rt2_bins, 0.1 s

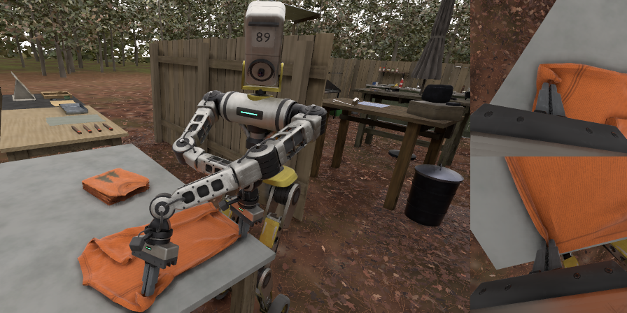R 305 134 794, -2 -7 -100, -25 -97 7, 3. L 648 82 800, 38 13 -92, 10 -99 -10, 3. Base. Camera 931 517 1347, -77 -53 -35, -59 81 6

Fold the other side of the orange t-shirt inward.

0 128 128 129 128 128 128 244 128 127 129 128 128 128 253 128 128 128
